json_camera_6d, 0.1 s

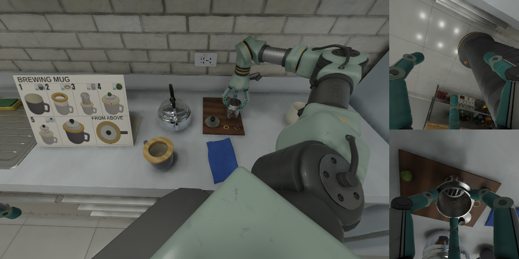R 193 -134 749, 0 66 75, -25 72 -64, 62, tips 0 -40 147, 34 20 146, -34 19 146. L -384 195 255, 0 66 75, 64 -58 51, 117, tips 0 67 147, 57 -33 147, -57 -33 147. Base. Head -44 48. Camera 574, 0 -66 -75
{"right": {"position": [0.193, -0.134, 0.749], "rotation": [0.967, 0.193, -0.166, -0.254, 0.725, -0.640], "gripper": 0.062, "thumb": [0.000, -0.040, 0.147], "index": [0.034, 0.020, 0.146], "middle": [-0.034, 0.019, 0.146]}, "left": {"position": [-0.384, 0.195, 0.255], "rotation": [-0.771, -0.480, 0.417, 0.636, -0.579, 0.510], "gripper": 0.117, "thumb": [0.000, 0.067, 0.147], "index": [0.057, -0.033, 0.147], "middle": [-0.057, -0.033, 0.147]}, "base": [0.000, 0.000, 0.000], "head": [-0.761, 0.846]}

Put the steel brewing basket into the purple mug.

{"right": {"position": [0.183, -0.143, 0.725], "rotation": [0.967, 0.193, -0.166, -0.254, 0.725, -0.641], "gripper": 0.047, "thumb": [0.000, -0.026, 0.144], "index": [0.018, 0.010, 0.142], "middle": [-0.018, 0.010, 0.142]}, "left": {"position": [-0.384, 0.195, 0.255], "rotation": [-0.772, -0.480, 0.417, 0.636, -0.580, 0.509], "gripper": 0.117, "thumb": [0.000, 0.066, 0.147], "index": [0.058, -0.033, 0.147], "middle": [-0.058, -0.033, 0.147]}, "base": [0.000, 0.000, 0.000], "head": [-0.761, 0.846]}
